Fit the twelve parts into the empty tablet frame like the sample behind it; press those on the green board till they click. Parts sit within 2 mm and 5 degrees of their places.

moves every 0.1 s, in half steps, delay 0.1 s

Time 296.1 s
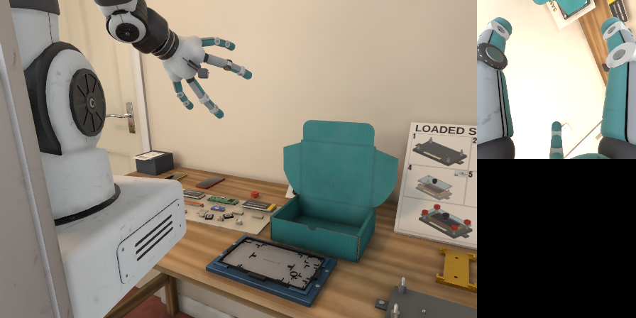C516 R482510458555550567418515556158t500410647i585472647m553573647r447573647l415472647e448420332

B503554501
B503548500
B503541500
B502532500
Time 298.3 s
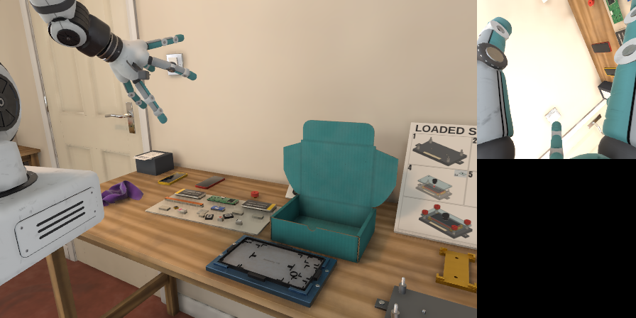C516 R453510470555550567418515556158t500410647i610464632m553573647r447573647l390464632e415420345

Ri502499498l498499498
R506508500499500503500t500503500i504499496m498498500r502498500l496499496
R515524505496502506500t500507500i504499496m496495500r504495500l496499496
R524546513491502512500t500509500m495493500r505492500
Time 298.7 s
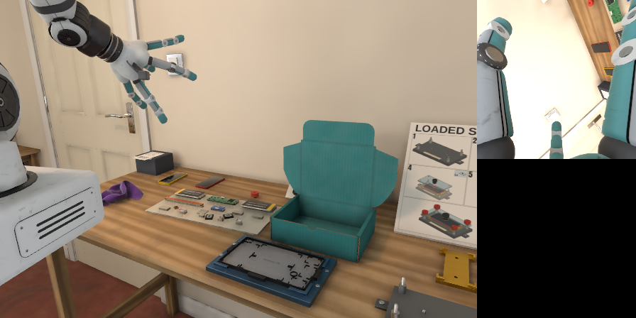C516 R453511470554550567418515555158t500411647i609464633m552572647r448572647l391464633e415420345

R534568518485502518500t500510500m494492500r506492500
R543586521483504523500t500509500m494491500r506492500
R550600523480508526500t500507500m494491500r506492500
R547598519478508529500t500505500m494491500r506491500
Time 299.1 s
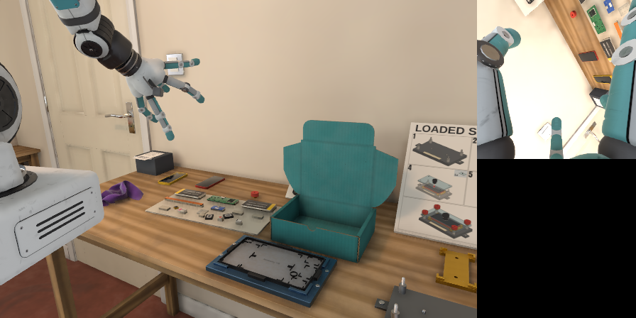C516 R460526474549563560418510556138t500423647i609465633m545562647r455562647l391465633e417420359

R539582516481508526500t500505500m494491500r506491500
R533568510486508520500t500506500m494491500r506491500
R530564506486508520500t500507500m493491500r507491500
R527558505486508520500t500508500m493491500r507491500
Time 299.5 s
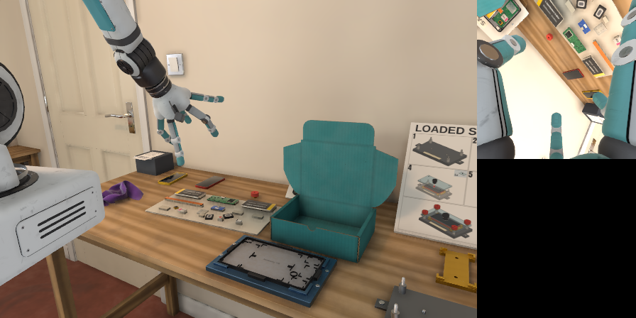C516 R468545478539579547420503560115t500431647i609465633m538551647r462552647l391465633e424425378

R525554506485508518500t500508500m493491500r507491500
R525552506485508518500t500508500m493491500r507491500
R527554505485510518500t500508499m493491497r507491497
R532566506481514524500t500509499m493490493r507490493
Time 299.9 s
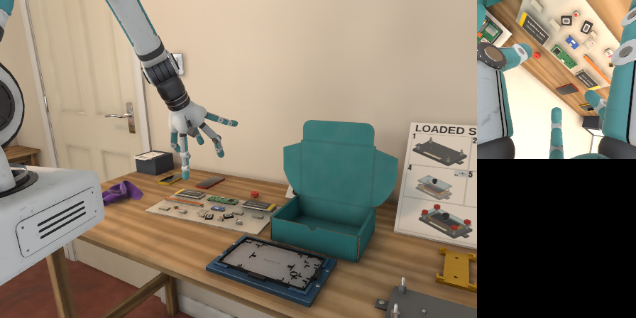C516 R474559479529589535424499565091t500441647i609465633m529541647r470541647l391465633e431431390

R538578506476518530500t500509500m493491490r507491490
R541582507475522530500t500510500m494491489r506492489
R540576505472524529500t500511496m494492492r505492492
R533560503475522526500t500511492m494492496r506492496
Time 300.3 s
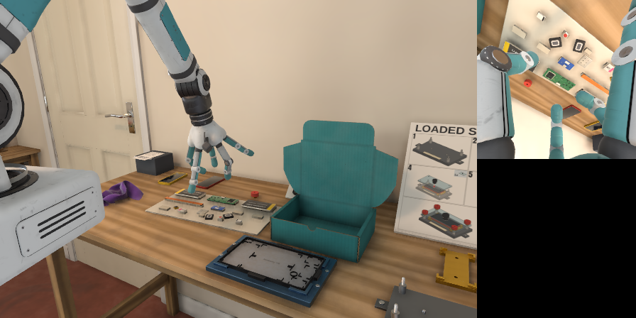C516 R481576481514598516434497575063t500452647i609465633m520528637r480529637l391465633e441443404

R523540500481518519500t500511489m494492499r506491499
R514522497489510510500t500510490m494491499r506491499
R506508498495504504500t500510494m497495500r503495500
Rt500508498m497495500r503496500
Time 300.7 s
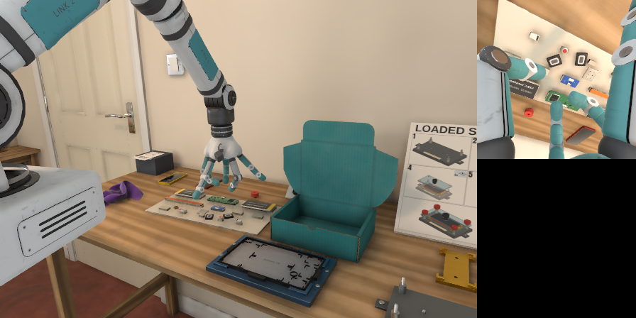C516 R486586481500600500445500584037t500467635i609465633m513519633r486519633l391465633e450456413

Rt500507499m498497500r503497500
Rt500505500
Rt500506500
Rt500505500r500499500
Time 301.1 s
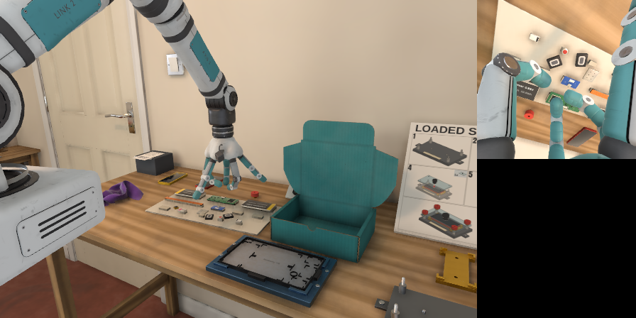C516 R486586481500600500446500584024t500476633i609465633m510514633r490514633l391465633e450456413

R501498497t500505500
Rt500502498i503499497m498498498r501498498l497499497
R501496497t500502500i504499496m499500500r500500499l496499496
Rm500501500r500501500
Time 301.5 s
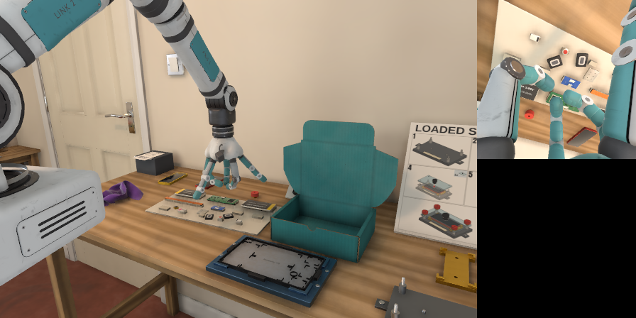C516 R487586481500600500446500584018t500482632i609465633m509513632r490513632l391465633e450456413

Rm501501501r500501501
R499502496
R497522491
R495544485
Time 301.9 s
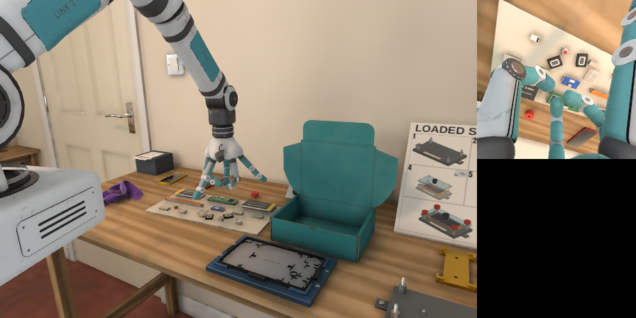C516 R487587481500600500446500584018t500483633i609465633m510514633r490514633l391465633e450456413

R493556479
R491554480502502499500
R492540484
R497520492
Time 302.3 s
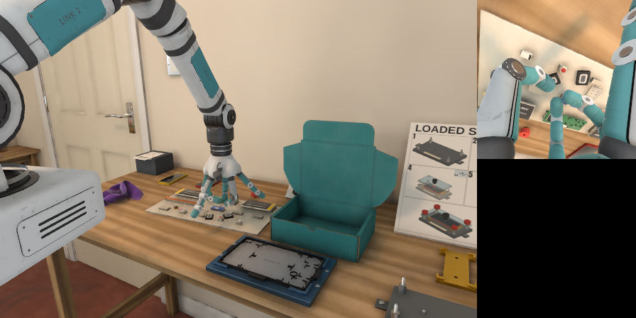C516 R485599477500600500446500584018t500483633i609465633m510514633r490514633l391465633e452461415

R501506496
R501500497
R499498498
hold
R499500496
R494512494
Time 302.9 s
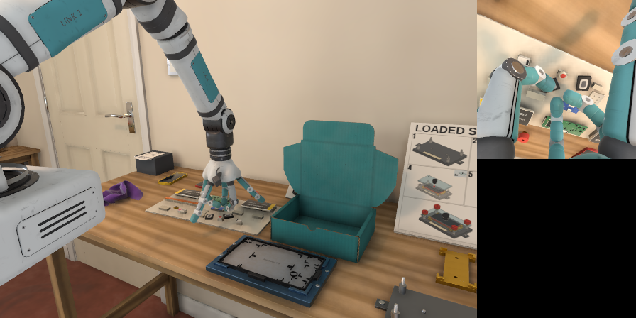C516 R485600476500600500446500584018t500483633i609465633m510514633r490514633l391465633e452462416

R486524490
R486526490
R492520494
R497514497
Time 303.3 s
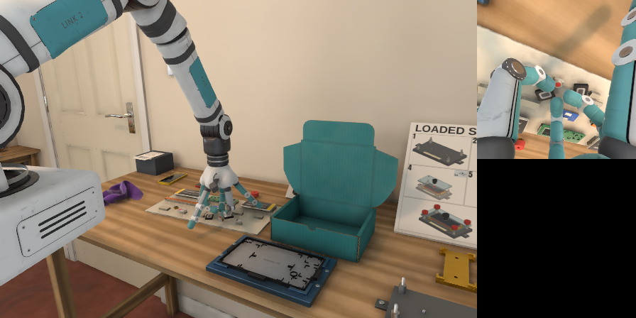C516 R482605475500600500446500584018t500483633i609465633m510514633r490514633l391465633e452463417

R499510498
R501504497
hold
hold
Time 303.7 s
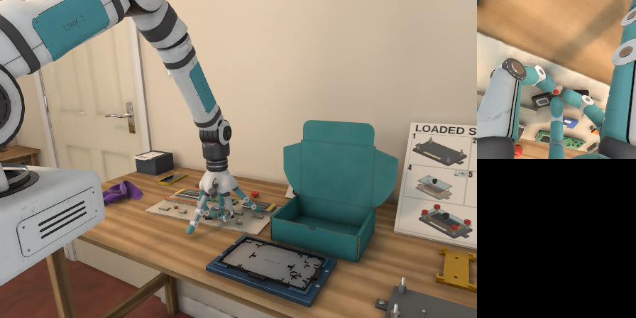C516 R482607475500600500446500584018t500483633i609465633m510514633r490514633l391465633e452465418

Rt500503500m498497500r502497500
Rt500505500m497496500r503496500
Rt500505500m497496500r503496500
Rt500501499m499499499r500499499
Rt500501499i503499497m499499499r501499499l497499497
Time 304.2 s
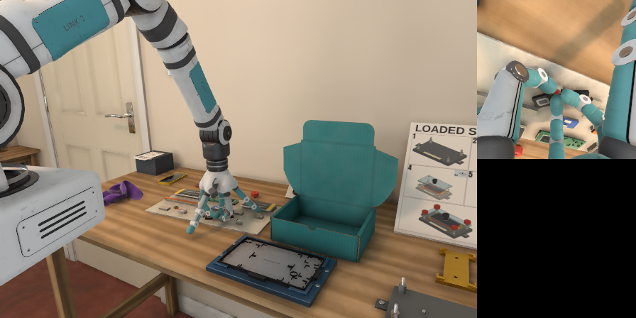C516 R482607475500600500446500584010t500488633i609465633m508511633r493511633l391465633e452465418

Ri504499496l496498496
Ri503499497r501499500l497499497
Ri502499498l498499498
hold
Ri502499498
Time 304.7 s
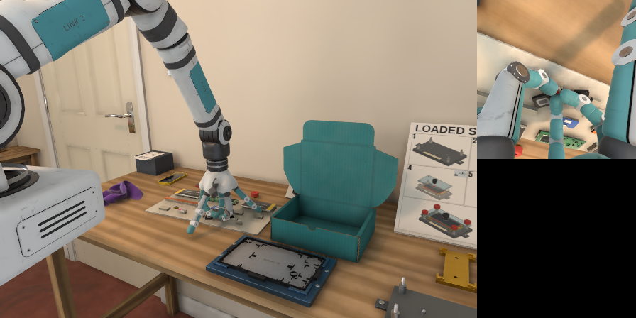C516 R482607475500600500446500584008t500488632i609465633m507510632r493510632l391464633e452465418

Rl499500499
hold
Ri502499498
hold
hold
hold
Rl497499497
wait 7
R499492498
R501482497
R504468494
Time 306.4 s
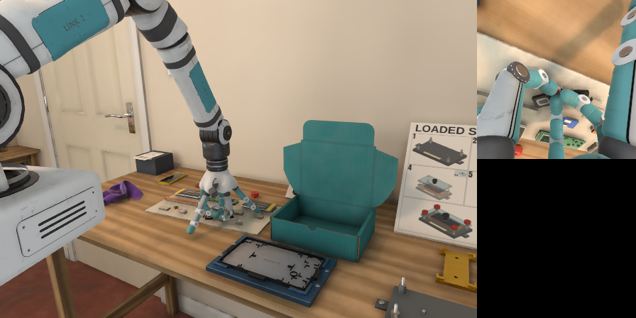C516 R482607475500600500446500584008t500488632i608465633m507510632r493510632l393466635e452465418

R508456487501500497500
R517442469512500492500
R528434448524500485500
R541436424533502478500
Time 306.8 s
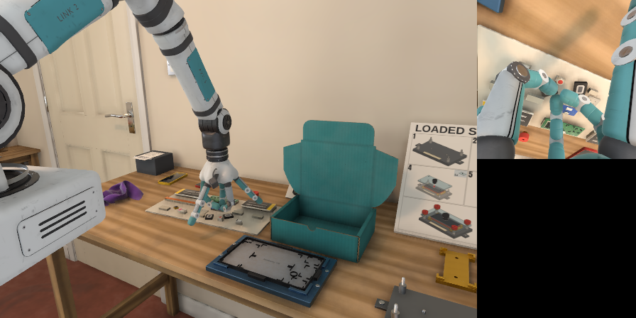C516 R484598472503600504446498584008t500488632i608465633m507510632r493510632l393466635e451456412

R551446410534504475500
R557460403522504479500
R562474400506504487500
R564486399497504492500
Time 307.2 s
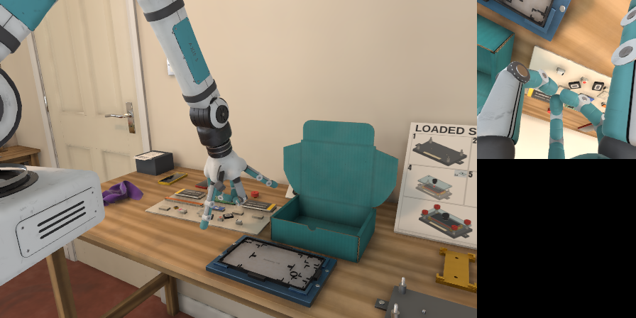C516 R495586454519595526447488584008t500488632i608465633m507510632r493510632l393466635e450440395

R566494398494506494500
R565504396492506496500
R566512398490506501500
R567522400480506516500
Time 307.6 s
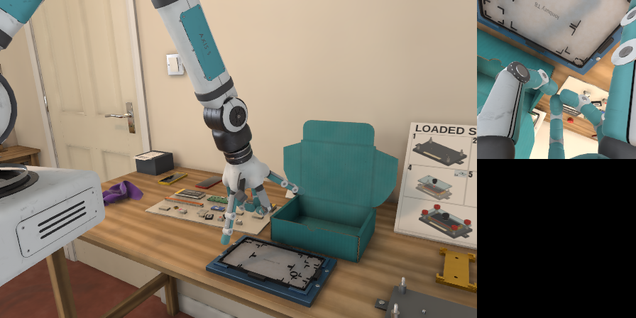C516 R509585432524594522449493586008t500488632i608465633m507510632r493510632l393466635e456437385

R564530405472504529500
R554538419473502531500
R543542436480502526500
R527538457489502517500
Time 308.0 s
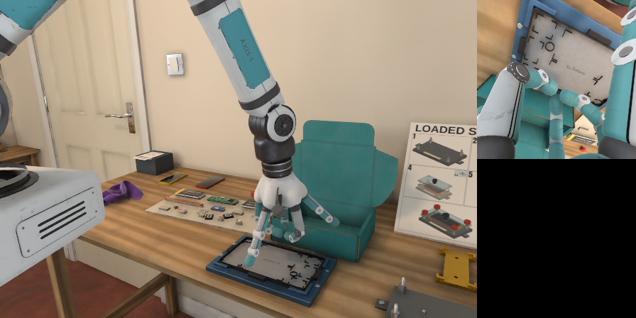C516 R522591412508600505452499588008t500488632i608465633m507510632r493510632l393466635e468444380

R515528476496500506500
R504514488498500501500
hold
hold
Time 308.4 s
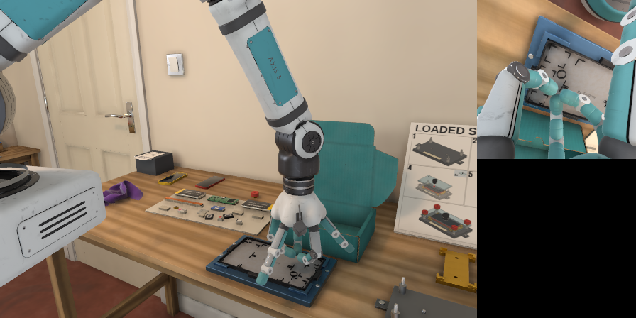C516 R526598405500600500453500588008t500488632i608465633m507510632r493510632l393466635e476451380

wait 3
R498498501
hold
R497498499
hold
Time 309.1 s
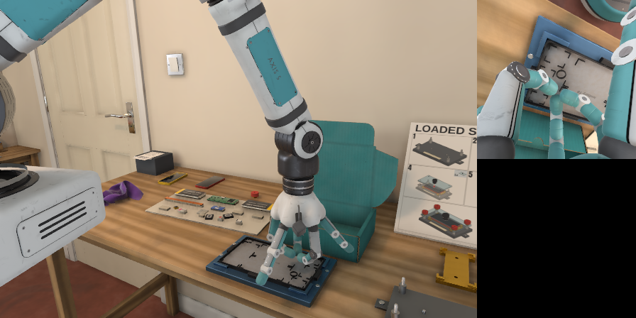C516 R526598405500600500453500588008t500488632i608465633m507510632r493510632l393466635e476451380

hold
R492518496
R485536495
R488534496
R495520498
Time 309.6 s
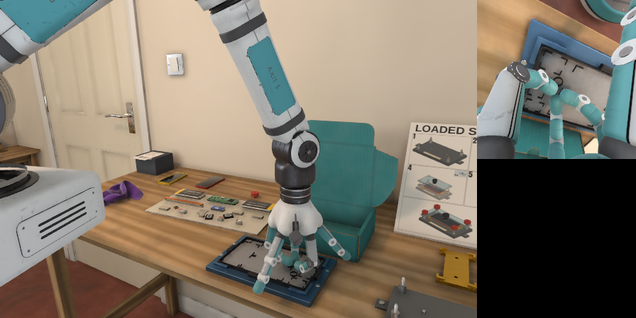C516 R525603405500600500453500588008t500488632i608465633m507510632r493510632l393466635e477453381

R497512499
R497508499
R497504499
hold
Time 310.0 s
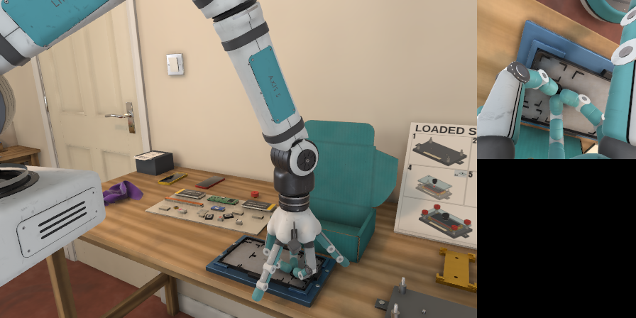C516 R524606405500600500453500588008t500488632i608465633m507510632r493510632l393466635e479455382

R499500498
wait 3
Ri503499497l498499498
Rt500498501i504499496m500501500r499501500
Rt500497501m501502500r498502500
Rt500496500m502503500r498503500l496499496
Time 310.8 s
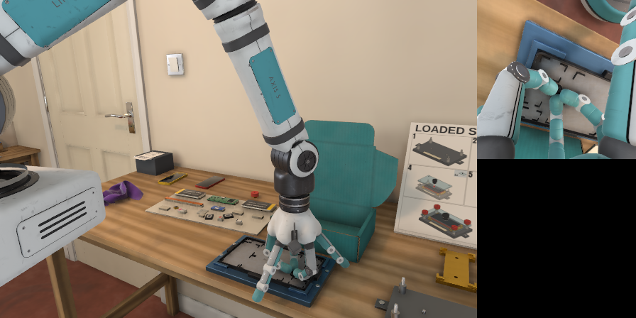C516 R524607405500600500453500588009t500488632i609465633m507510632r493510632l394466635e479455382

Rt500498500l496499497
Rt500499500
R497494499l496499496
R497490499l496499497
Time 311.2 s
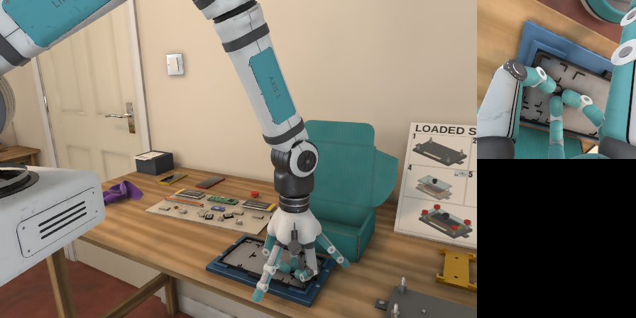C516 R524607405500600500453500588015t500485632i609465633m509513632r491512632l393465634e479455382

R500486500l496499496
R505482502
R505484502l497499497
R502492499
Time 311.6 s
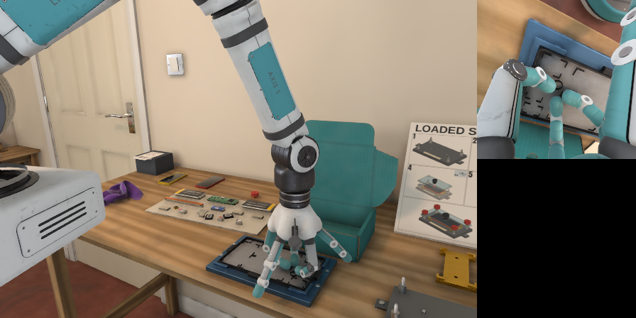C516 R525604405500600500453500588015t500485632i609465633m509513632r491513632l390464631e478454382

hold
hold
hold
R495480504t500498500m501501500r499501500
R489458512501500497500
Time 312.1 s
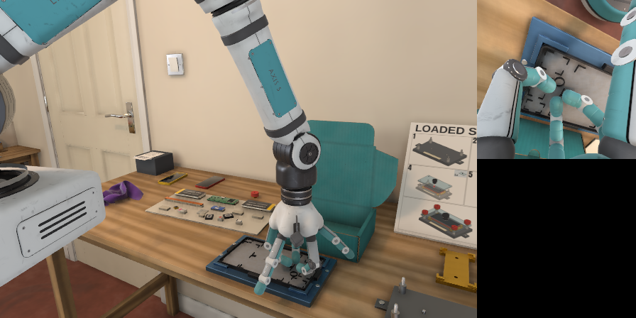C516 R525603406500600500453500588015t500485632i609465633m509513632r491513632l388464630e478454381

R479442531509498488500
R465438551514498478500
R453442570521498469500
R443452586529498467500
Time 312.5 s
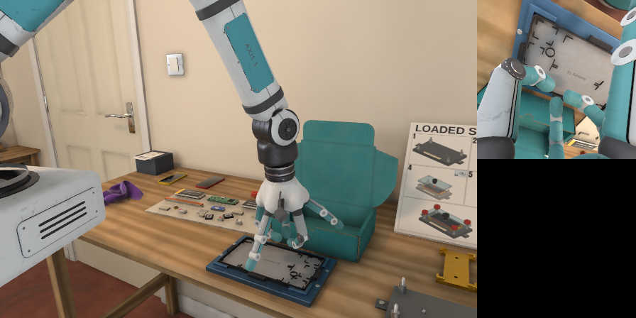C516 R520591415512599507452499588018t500483632i609465633m510514632r490513632l388464630e468444381

R440466593524496479500
R439478598514494493500
R440490602509494501500
R441498604508494504500
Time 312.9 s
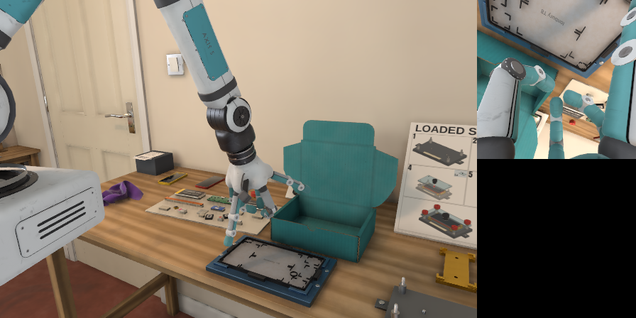C516 R508584436524594522449493586018t500483632i609465633m510514632r490513633l388464630e455438385

R439508602505494507500
R438516600500494511500
R442526599485496518500
R447536595471496525500
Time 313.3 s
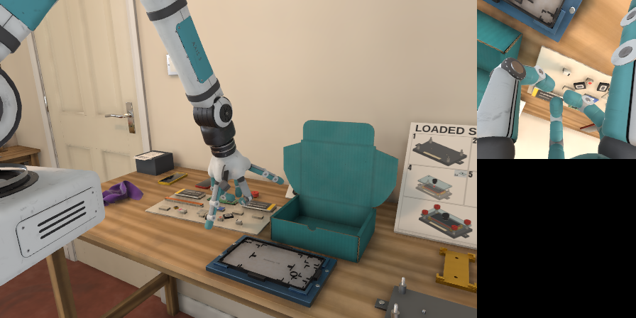C516 R495587459517596523446489584018t500483632i609465633m510514632r490513633l388464630e451441396

R457544581468498524500
R466546561473498520500
R479540537485498512500
R490530519493500505500
